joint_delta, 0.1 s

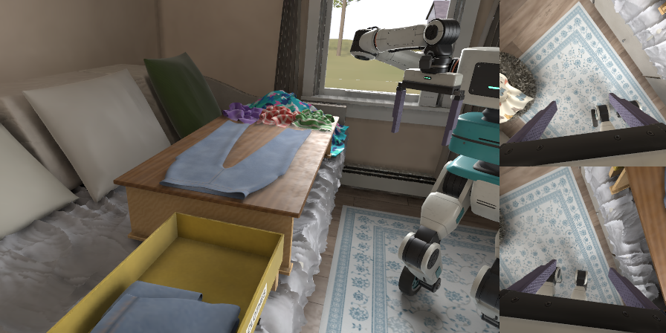R joints 108 30 -88 99 -73 98 -109, 427 -103 905, 0 0 -100, 0 -100 0, 128. L joints 112 52 -98 99 105 -97 48, 456 264 889, 0 0 -100, 0 -100 0, 128. Torso joints 203. Base. Camera 1370 290 1184, -60 -70 -39, -76 65 2

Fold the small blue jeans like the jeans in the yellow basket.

R499499499497500500498500 L499498499497500500499500 B536500500
